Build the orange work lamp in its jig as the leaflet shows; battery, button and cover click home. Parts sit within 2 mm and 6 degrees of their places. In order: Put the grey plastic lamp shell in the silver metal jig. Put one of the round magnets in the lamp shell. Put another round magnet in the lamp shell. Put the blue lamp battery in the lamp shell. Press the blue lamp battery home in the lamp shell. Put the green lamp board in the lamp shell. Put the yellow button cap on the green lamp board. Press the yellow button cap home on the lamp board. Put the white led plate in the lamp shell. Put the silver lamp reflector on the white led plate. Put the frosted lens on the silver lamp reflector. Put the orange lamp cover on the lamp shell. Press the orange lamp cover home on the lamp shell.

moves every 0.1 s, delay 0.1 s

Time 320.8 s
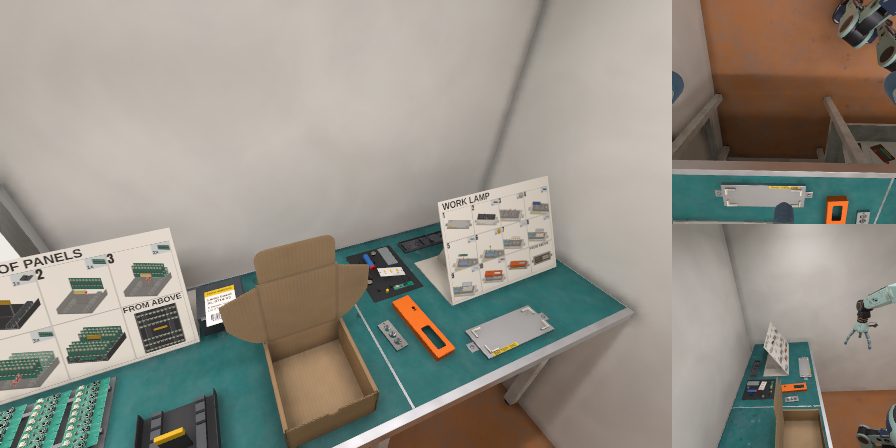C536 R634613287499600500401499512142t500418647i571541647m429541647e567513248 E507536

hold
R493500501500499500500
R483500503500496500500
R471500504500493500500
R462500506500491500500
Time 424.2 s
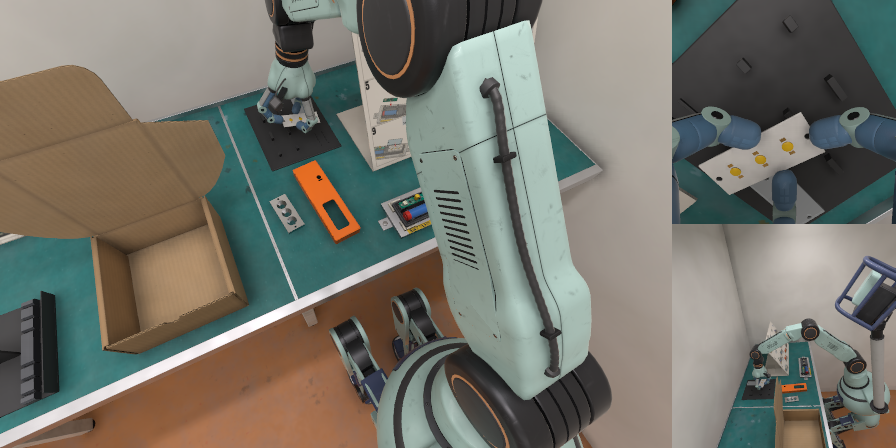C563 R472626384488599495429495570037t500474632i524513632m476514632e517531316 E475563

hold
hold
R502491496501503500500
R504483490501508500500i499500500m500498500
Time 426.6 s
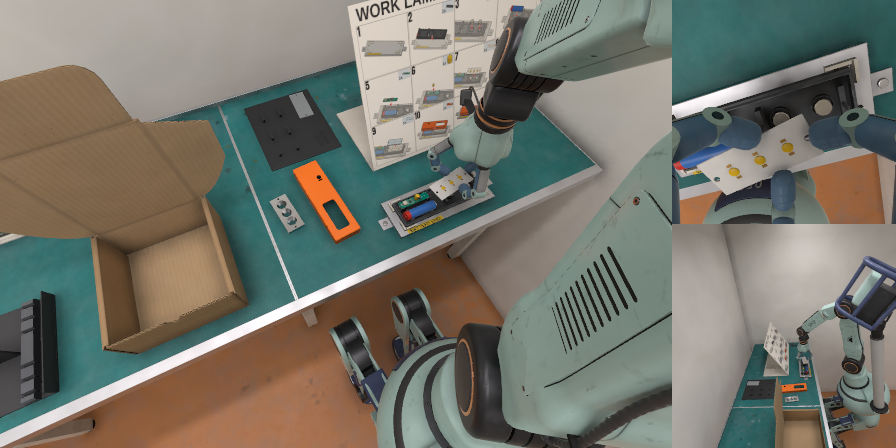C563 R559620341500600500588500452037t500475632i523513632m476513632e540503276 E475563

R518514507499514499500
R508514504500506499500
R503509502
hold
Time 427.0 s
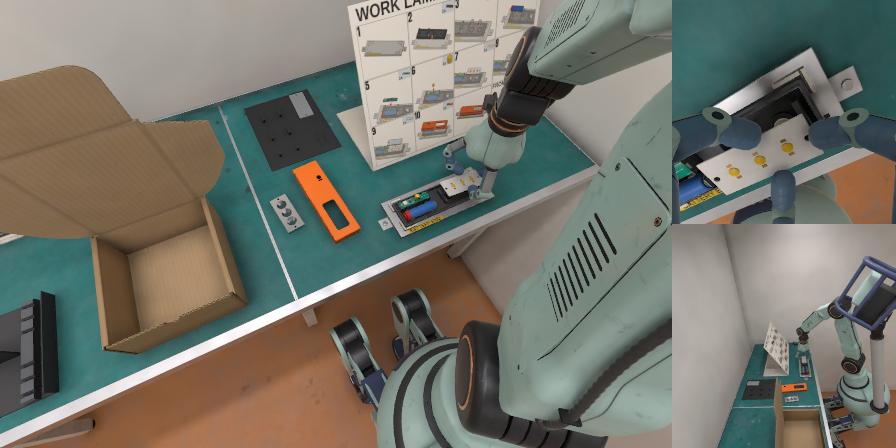C563 R564625343501600499581499441037t500475632i523513632m476513632e542505282 E475563

hold
hold
R499502501500498499500
R499505502500496498500
R499506502500497498500
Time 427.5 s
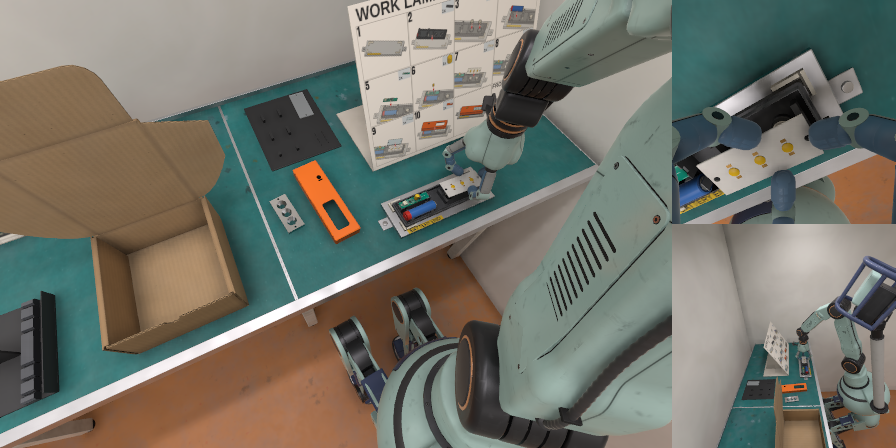C563 R564626343502600500582498443037t500475632i523513632m476513632e542505283 E475563

R500507500
R500507500
R500507500
hold
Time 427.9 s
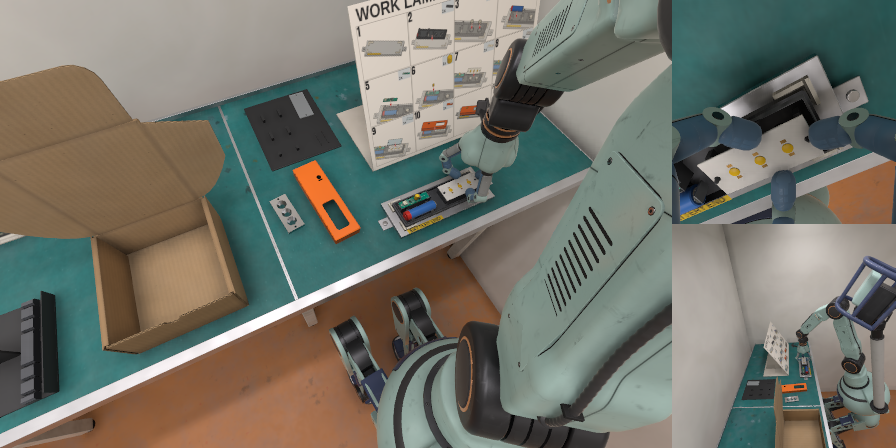C563 R564629343504600500583497444037t500475632i523513632m476514632e542506285 E475563

hold
R500500500i498499500m503499500
hold
Rt500501500i499499500m502500500
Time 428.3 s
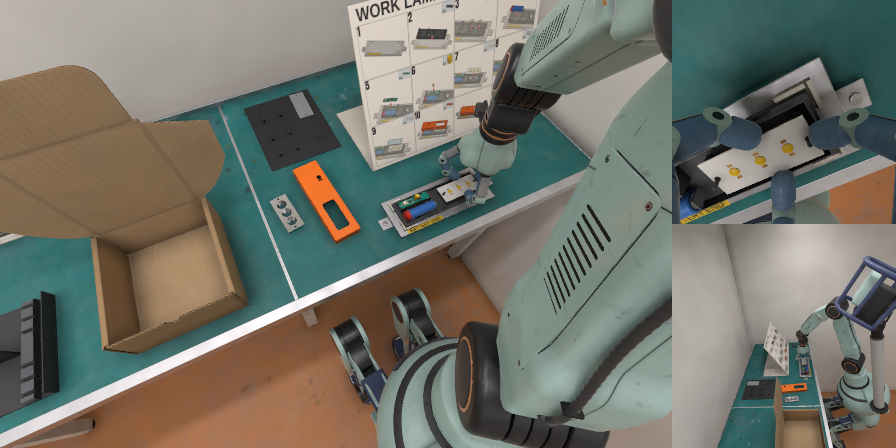C563 R564630343504600500583497444037t500475632i523513632m476514633e542506285 E475563

Rt500501500i499500499m500500499
Rt500499500i501501499m499500499
Rt500496500i503502499m497501499
Rm497501500
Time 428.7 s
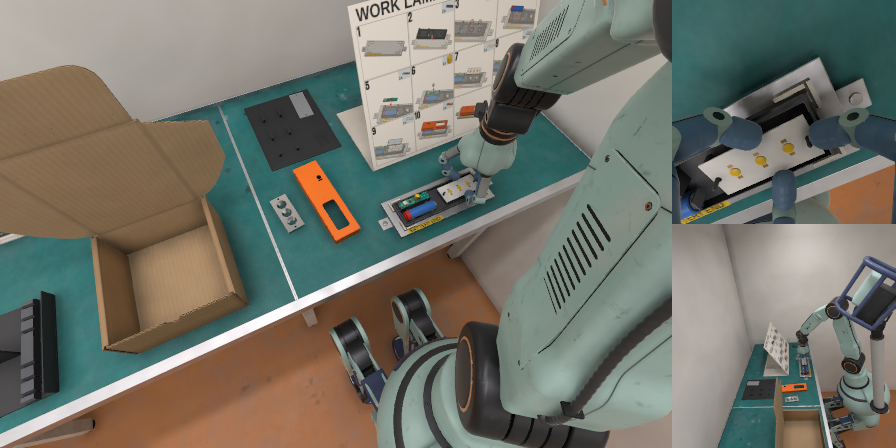C563 R564630343504600500583497444038t500475632i523514632m476514632e542506285 E475563

Ri502501500
Rt500498500
Ri500500501
R500499500t500498500i501500501
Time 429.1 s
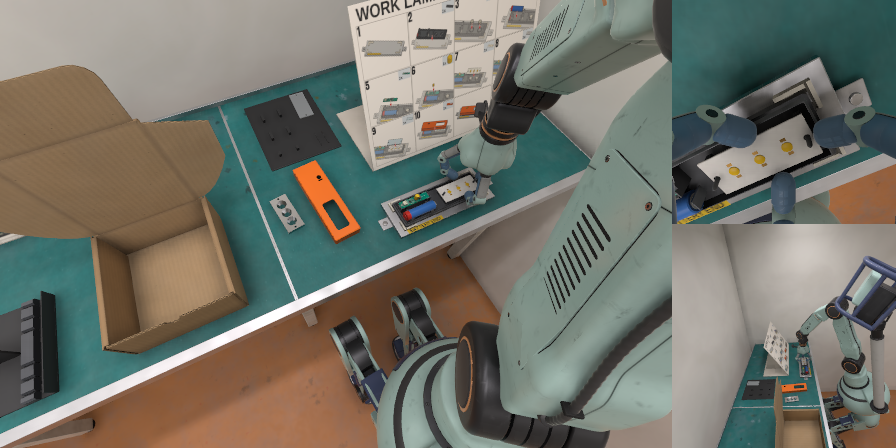C563 R564630343504600500583497444044t500471632i526515632m473515632e542506285 E475563

R500495500
R500490500
R500484500
R500481500
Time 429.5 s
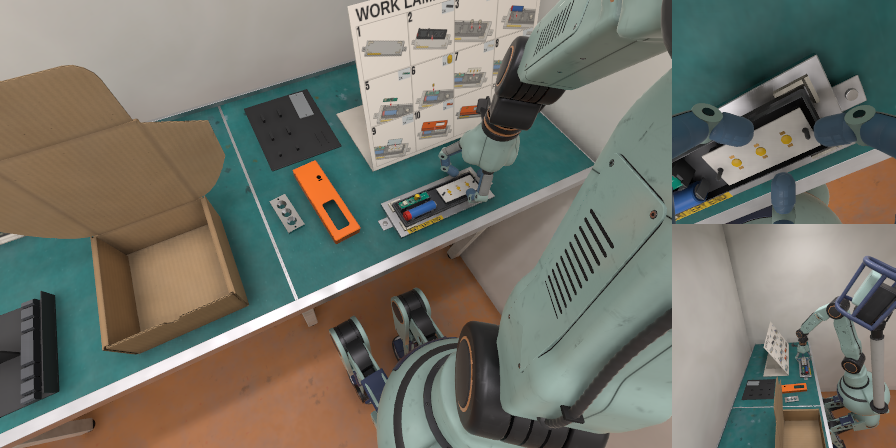C563 R564625343503600500583497444045t500469632i526515632m473515632e542505282 E475563

R500483500
R500487500
R500493500
hold
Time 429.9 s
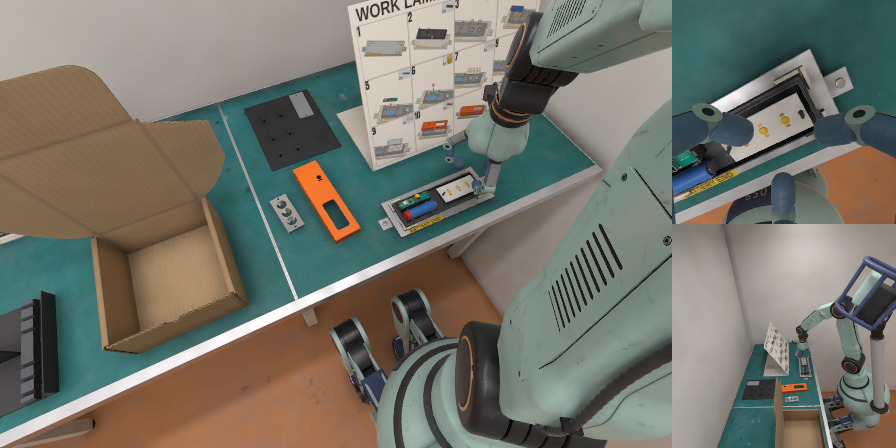C563 R564620343503600500583497444045t500469632i526515632m473515632e541504278 E475563

hold
hold
R493495498500498500500t500497502i502502502m498502502
R484490496500496500500
R468492493500493501500
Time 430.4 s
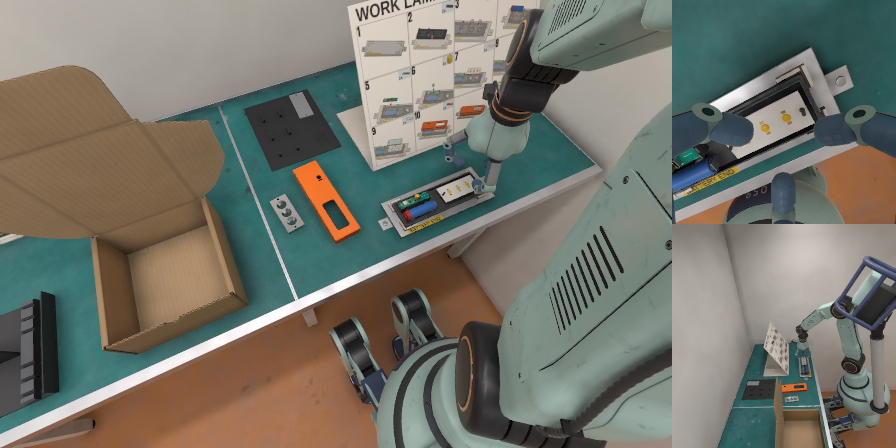C563 R562618343504600500584497446048t500468633i527516633m472516634e540503275 E475563

R453496490499490501500
R445499489499488501500
R441501488500486501500
R441502488500486502500
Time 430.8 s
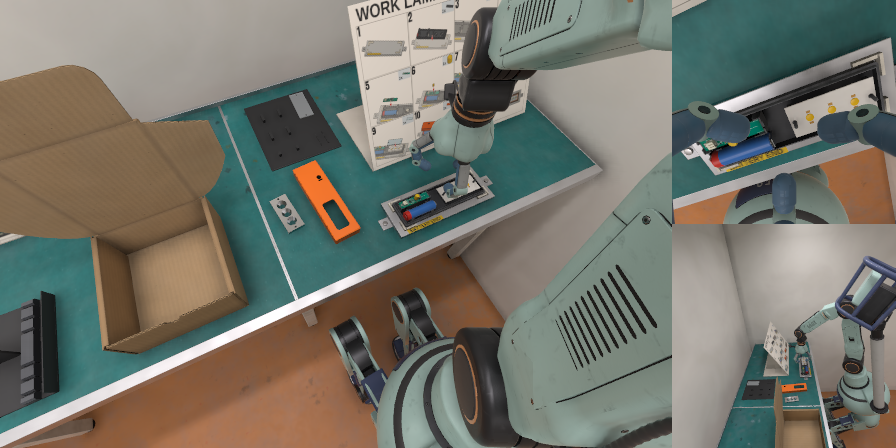C563 R542617338504600500592497460050t500467634i528517634m471517634e540502269 E475563

R441502488500487502500
R440502488499487502500
R439502487499486502500
R440503487499486503500
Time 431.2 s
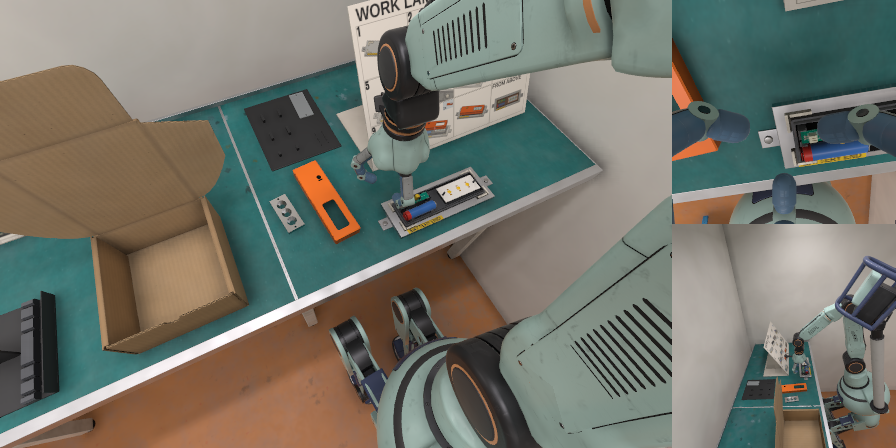C563 R516617333503600500598497480050t500466634i528517634m471517634e541502270 E475563

R441503487499487503500
R442503488499487502500
R444504488499488502500
R454507490499490502500
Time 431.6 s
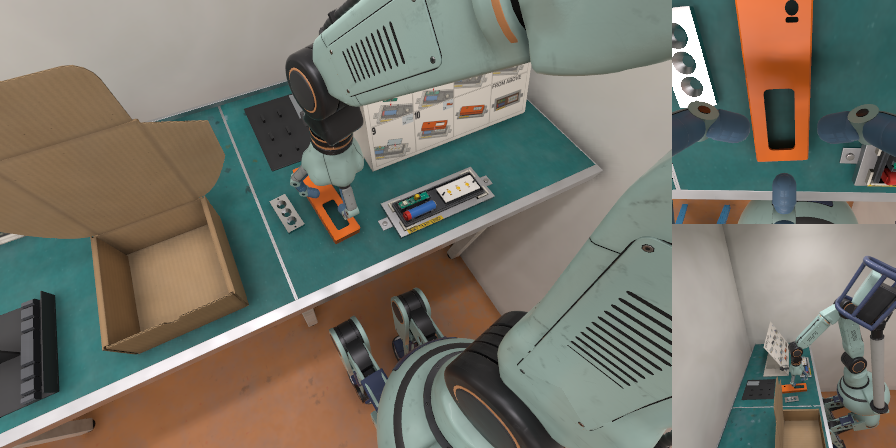C563 R488619327501600500600499502050t500466634i528517634m471517634e536504277 E475563

R464510493500492502500
R474515495500494502500
R483519496499496501500
R492519498
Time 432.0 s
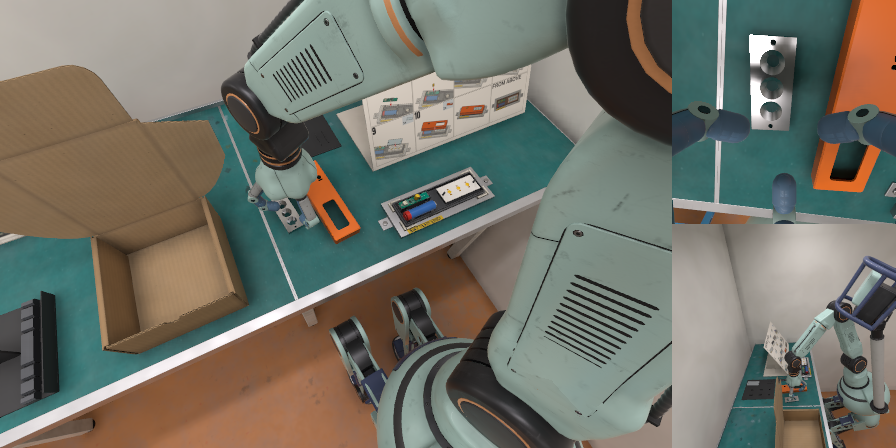C563 R477624324500600500599500511050t500466634i528517634m471517634e528507283 E475563

R497516500
R499510500
R500503500
hold
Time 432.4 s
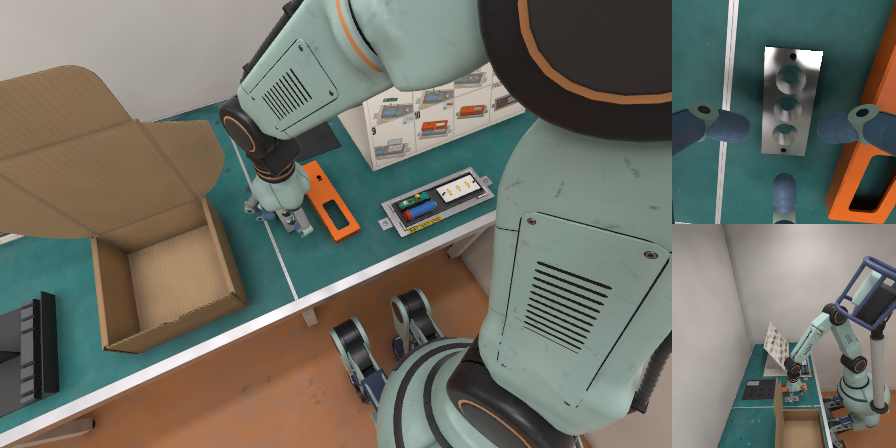C563 R475630324500600499599500511050t500466634i528517634m471517634e526509285 E475563

hold
R501506500
R502512501501500501500
R502513501
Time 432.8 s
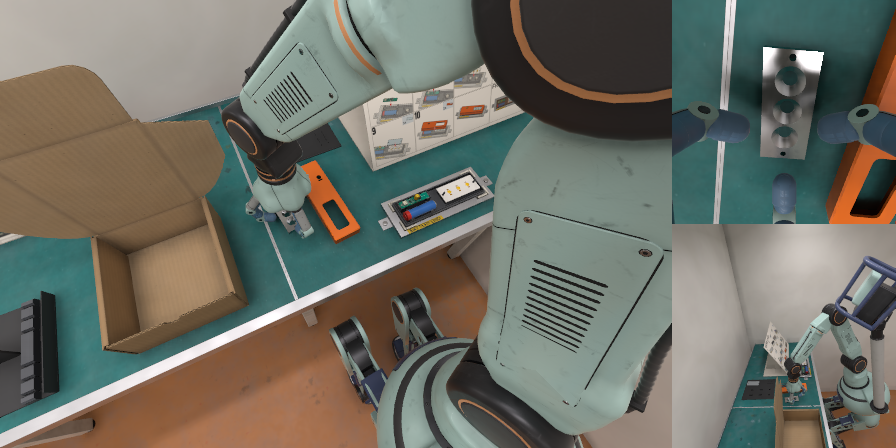C563 R476632324500600499599501511050t500466634i528517634m471517634e525509286 E475563

R501511500
R500506500
R500502500t500506498i495497498m505497498
R500501500t500506499i492495499m509495499
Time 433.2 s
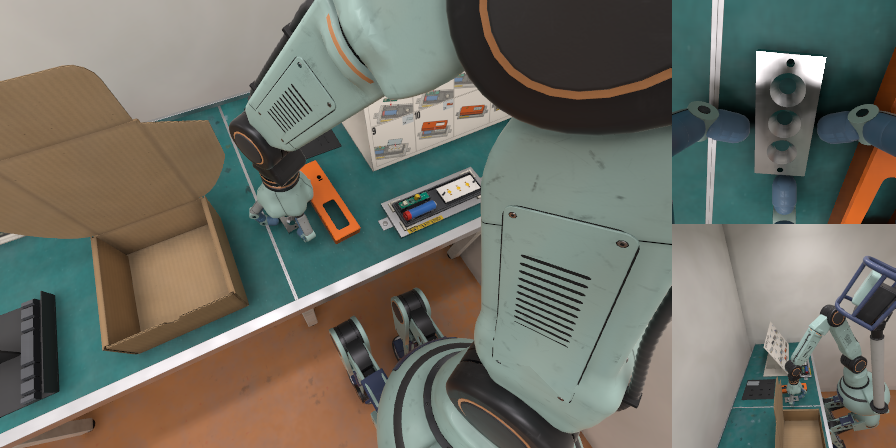C563 R476635324499600500599501511045t500470633i526516633m474516633e524510287 E475563

R500502500m508495499
Rt500497501i498498500m501499500
Rt500499500i498498498m502498498
Rt500501499i497498497m503498497
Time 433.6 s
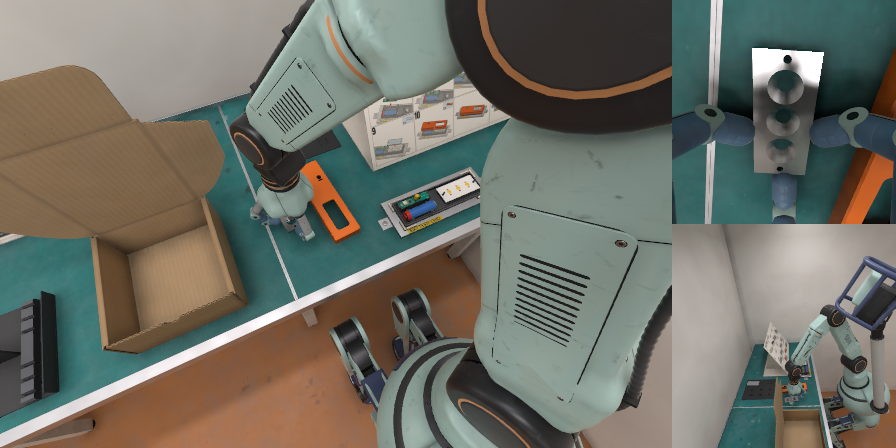C563 R476635324499600500599501511041t500469634i523513633m477514633e524510287 E475563

Ri497498498
Rt500503498m503499499
Rm502499500
R500499500
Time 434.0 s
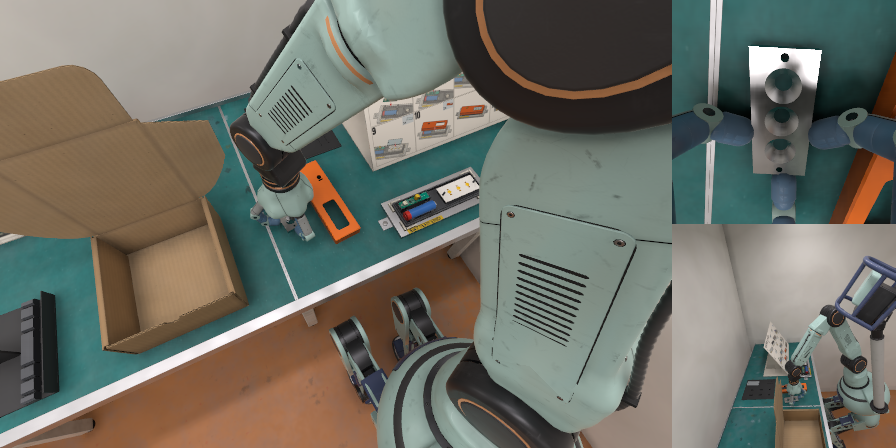C563 R476635324499600500599501511039t500470632i523513632m477513632e524510287 E475563

R500497500
R500493500
R500490500
R500487500
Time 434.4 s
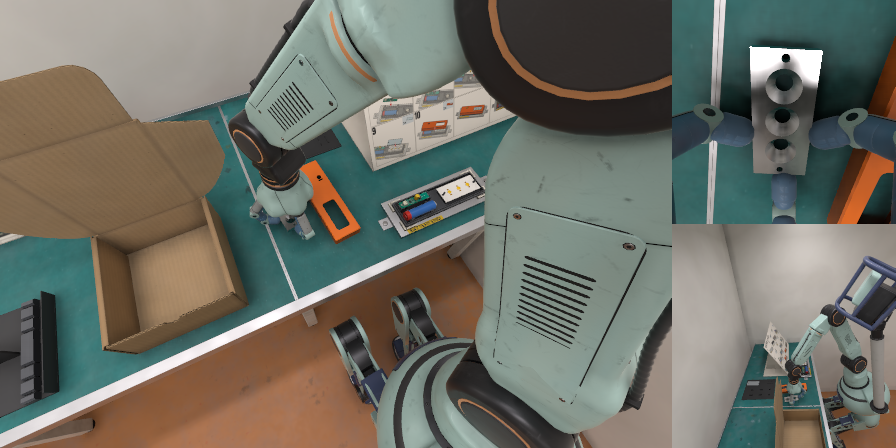C563 R476633324499600500599501511039t500470632i523513632m477513633e525509286 E475563

R500486500i498497499m502498499
R500488500
R500493500
hold
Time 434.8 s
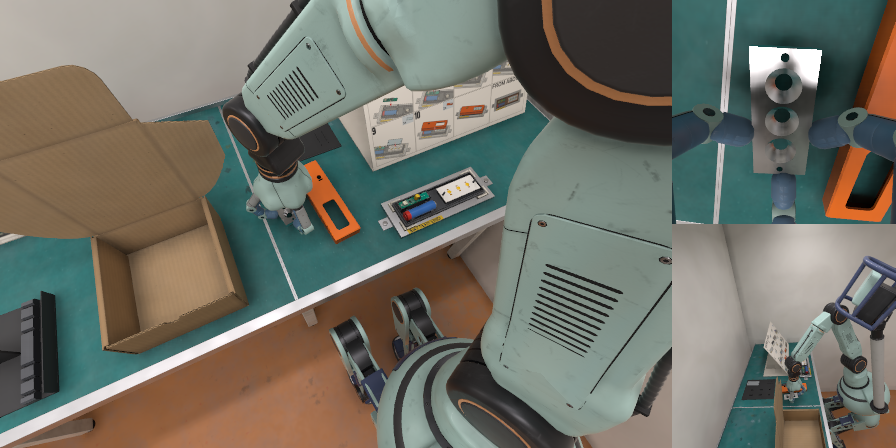C563 R476628324499600500599501511039t500470632i523513633m477513632e527508284 E475563

hold
R502490501500499500500
R507481502500496500500
R522479504500490500500
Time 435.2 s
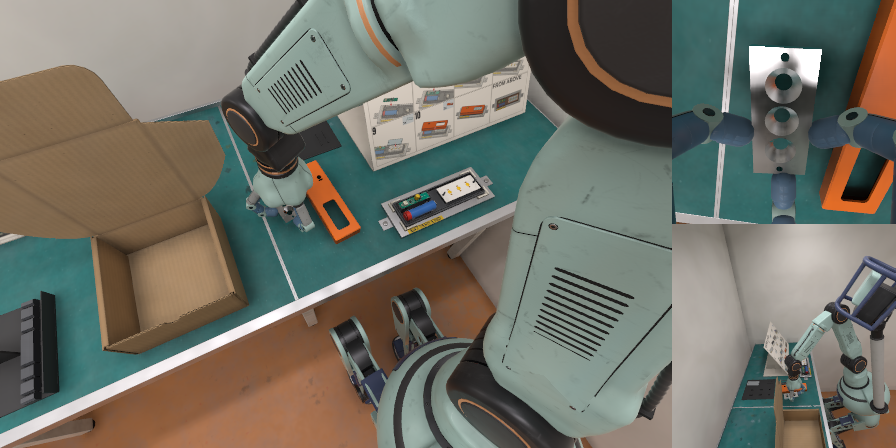C563 R477624325499600500599501514039t500470632i523513633m477513632e530506282 E475563

R538483508500483499500
R551490511500477499500
R556497512500475499500i498497498m501498499
R557500512500474499500
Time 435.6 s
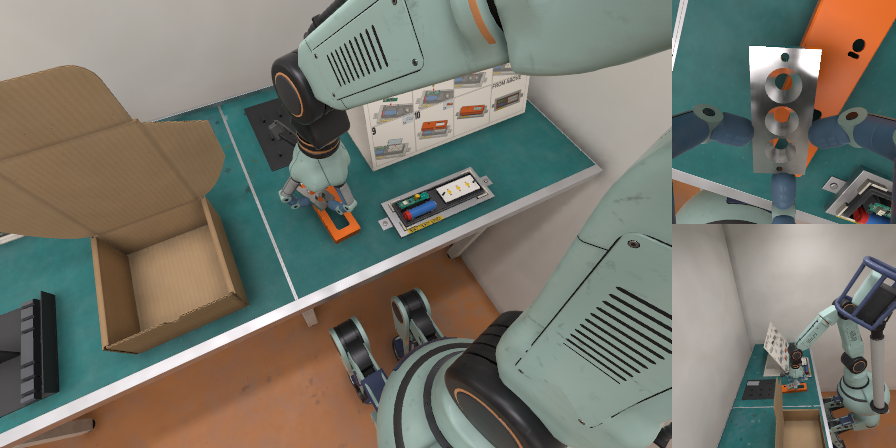C563 R497619329499600499590501544039t500470632i523513633m477513632e539503274 E475563

R558500513500474499500
R559500513501474499500
R559500512501473499500
R559500512500473498500
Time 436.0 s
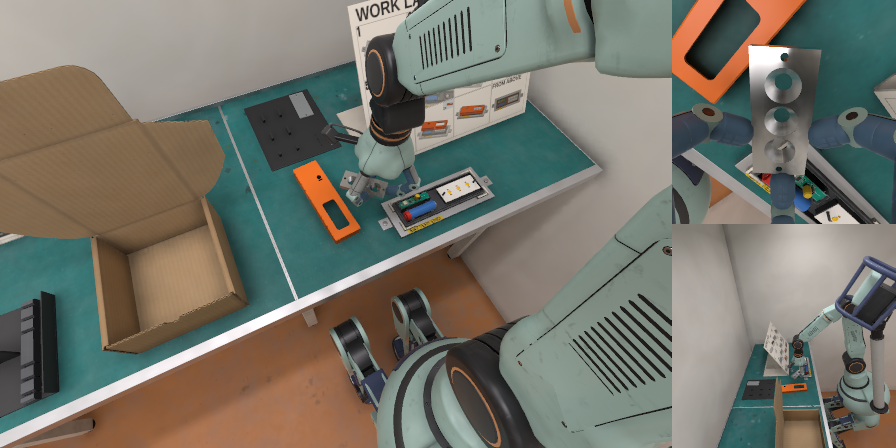C563 R523619334498600500565502576039t500469632i523513632m477512632e541502269 E475563

R559501513500474498500
R559501513500474498500
R557501512500475498500
R552502511500477499500
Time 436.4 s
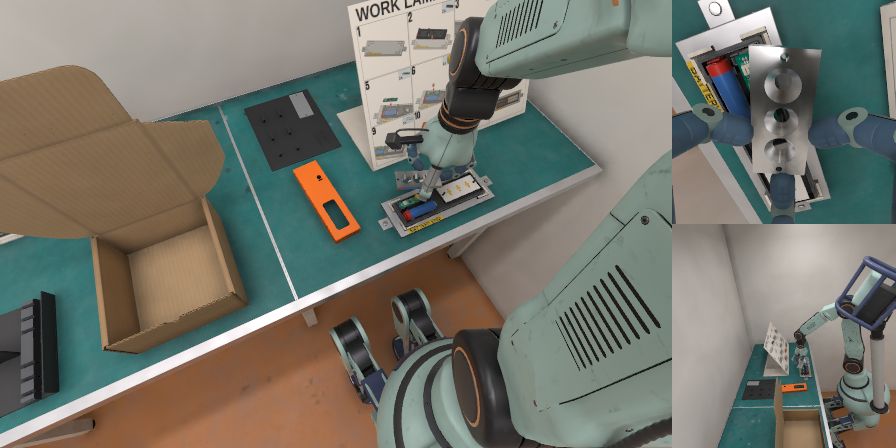C563 R548619340498600499531501595039t500469632i523513632m477512632e540502273 E475563

R544504509500480499500
R534507507500484498500
R525510506500489498500
R515514504500493499500
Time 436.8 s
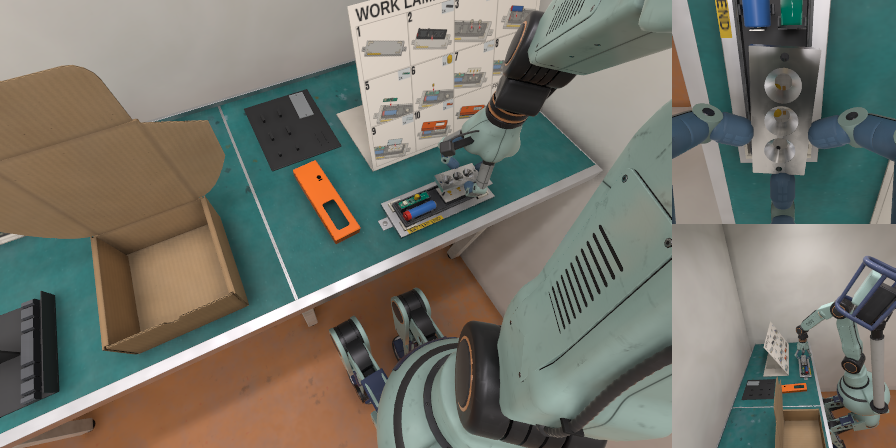C563 R563622343499600499508501600039t500469632i523513632m477512632e542504280 E475563

R507514502
R503509500
hold
hold
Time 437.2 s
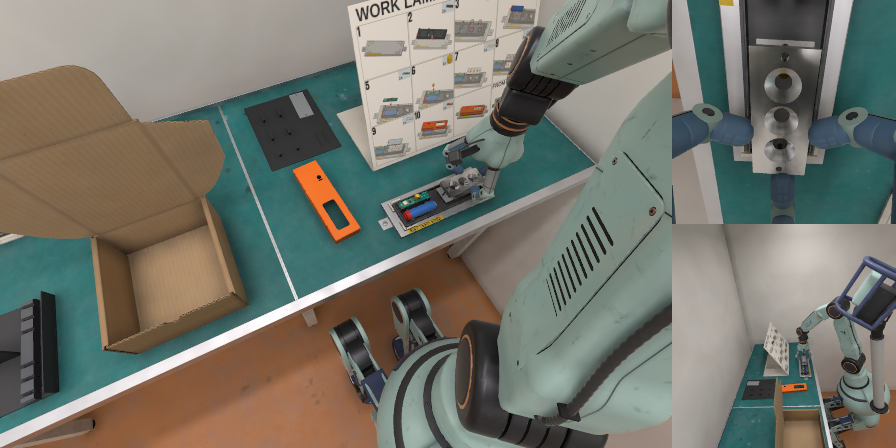C563 R565626344499600499505501600039t500469632i523513632m477512632e543505284 E475563

hold
R499502500499500499500
R499505500498499499500
R499506501
R500506500
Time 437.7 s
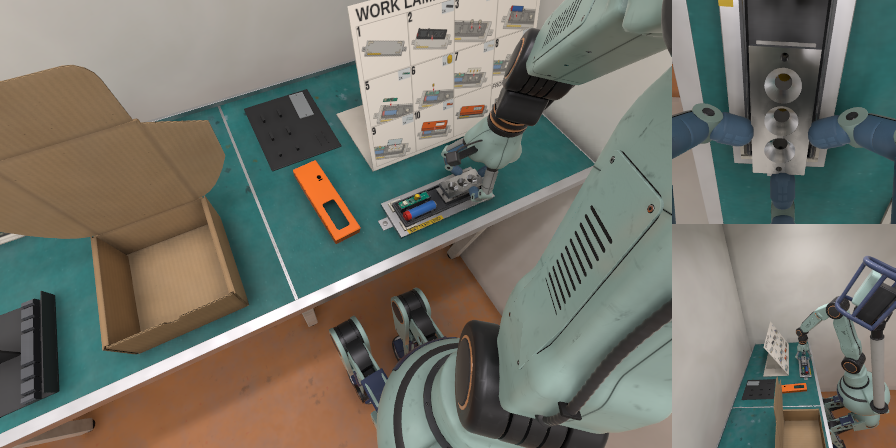C563 R565627343500600497504503600039t500469632i523513632m477512632e543506285 E475563

R500506500
R500506500
R500504500
hold
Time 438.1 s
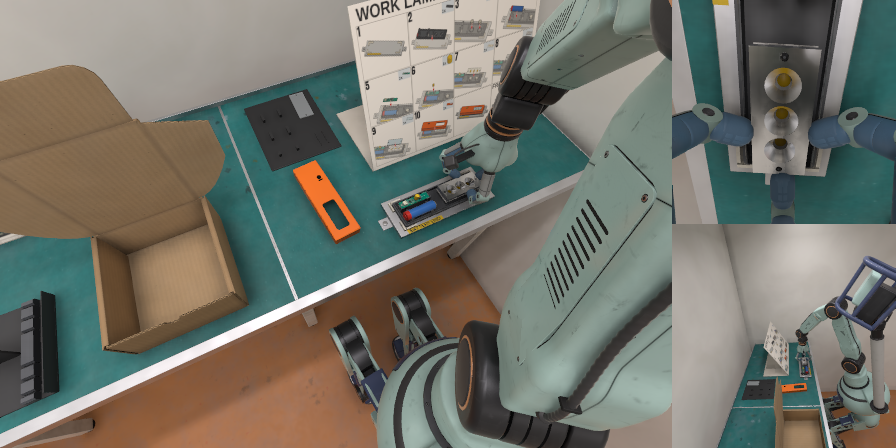C563 R565630343500600497504503600039t500469632i523513632m477512632e543506287 E475563

hold
Rt500501499i499499500m500499500
Rt500499500i499500500m501500500
Rt500498503i502501500m498501500
hold
Rt500499503i502501500m498501500
Rt500500499i504502501m496503501
Ri503502501
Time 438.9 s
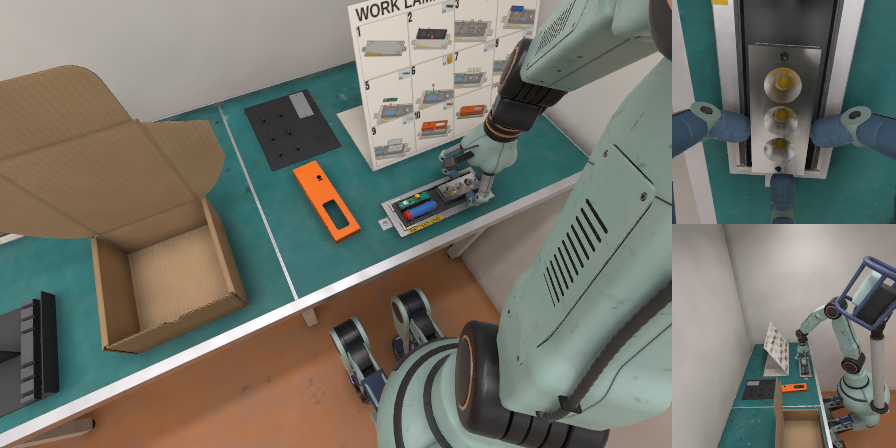C563 R565630343500600497504503600043t500467635i525514632m475513632e543506287 E475563

hold
R500497500t500501498
R500492500t500501499
R500487500
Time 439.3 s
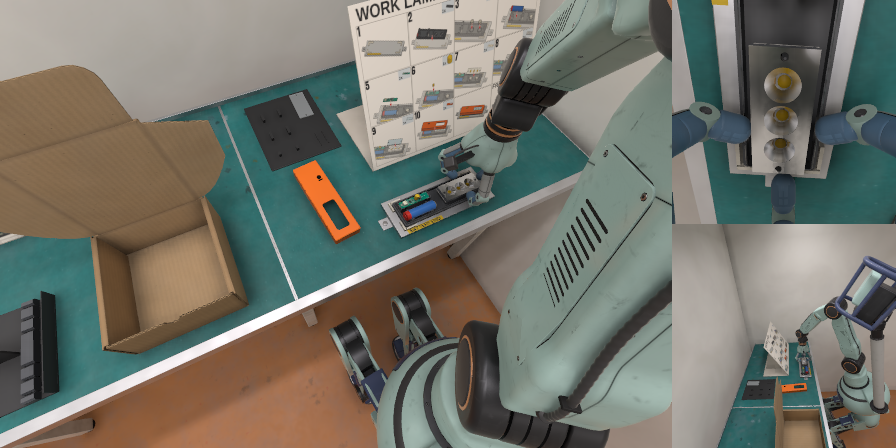C563 R565629343500600497504503600048t500468633i527515633m472515633e543506286 E475563

R500483500t500499500
R500482500m500501500
R500485500
R500490500
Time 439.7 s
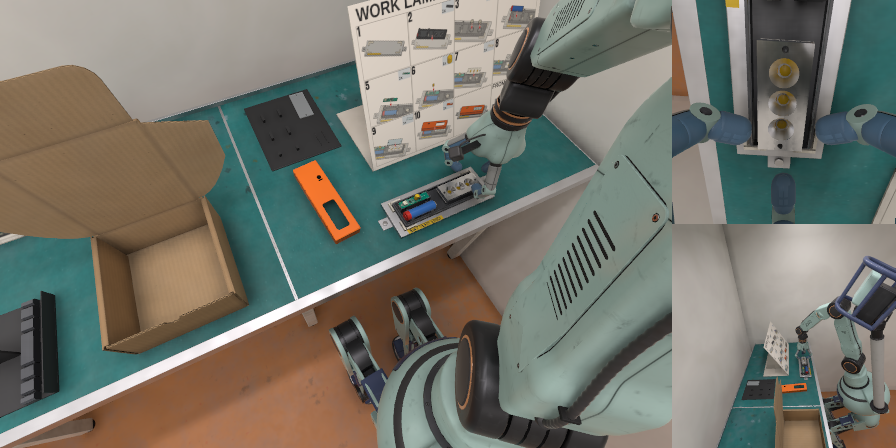C563 R565622344500600497504503600048t500468633i528515633m472516633e542504281 E475563

R500495500i501501500
hold
hold
R493494500i499500500
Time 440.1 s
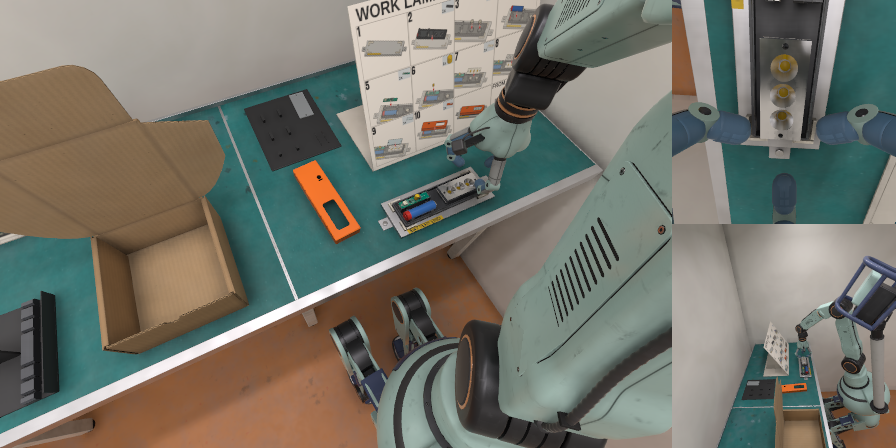C563 R565620344500600497504503600049t500467633i528516633m472516633e542504280 E475563

R483487500500499500500t500503500i496498499m504498499
R467485500500497500500t500501500i499500500m500499500
R452487501500496501500t500504499i495497498m505497498
R443489501500495501500t500500499i501500500m499500500
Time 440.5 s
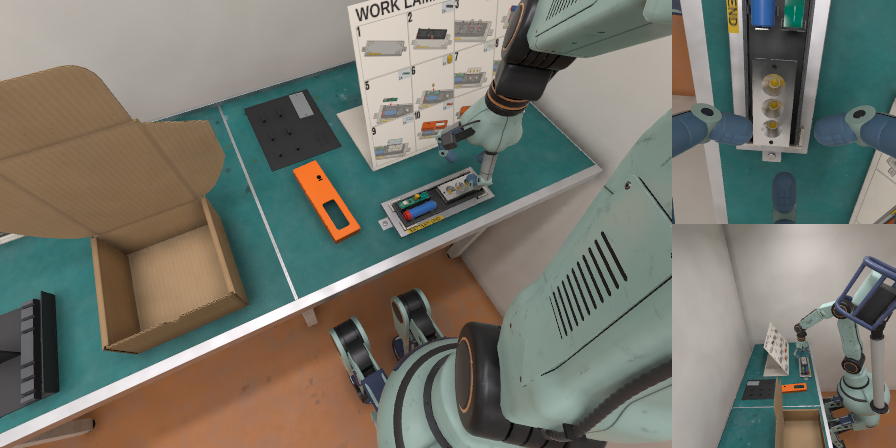C563 R554615344501600497501503600045t500469633i526515633m474515633e540503274 E475563

R441491501500495501500t500499500
R439491500500495501500t500499501
R440491500500495501500
R440491501500494502500
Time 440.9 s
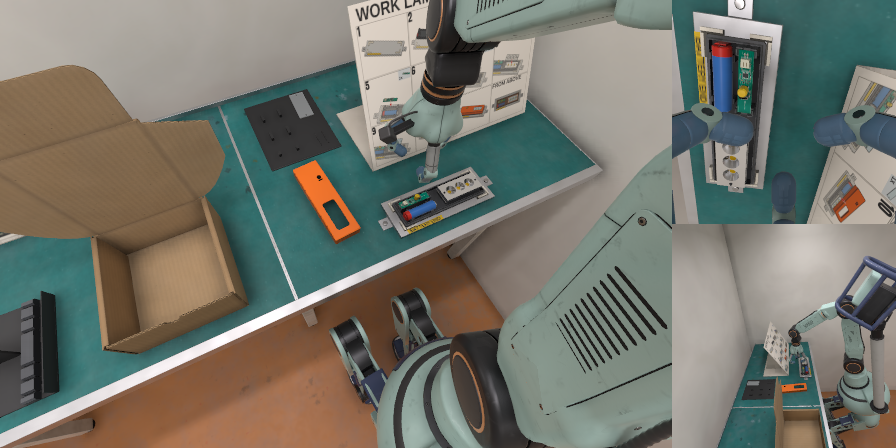C563 R528610344501600498494502600046t500469633i527515632m473515633e540502272 E475563

R439492502500494502500
R439493506500495501500
R441494512500494501500
R445498522500493502500
